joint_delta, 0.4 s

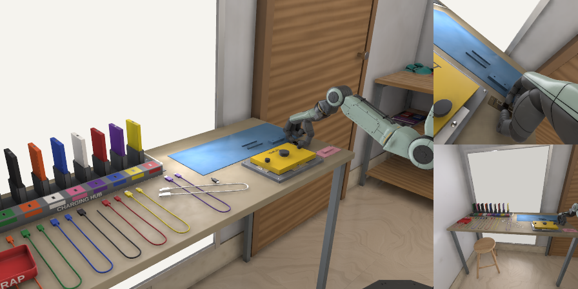R joints 52 3 109 3 -70 -4, 432 -393 801, 6 -6 -100, 68 -73 8, 7, tips 22 37 129, 24 74 131, 8 53 90, -13 48 80. Torso joints 619. Base. Camera 767 991 1388, -2 -92 -39, -100 1 1

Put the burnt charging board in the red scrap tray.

R500500500500500500493t501503498i501497498m500500496r500500496 B500500500
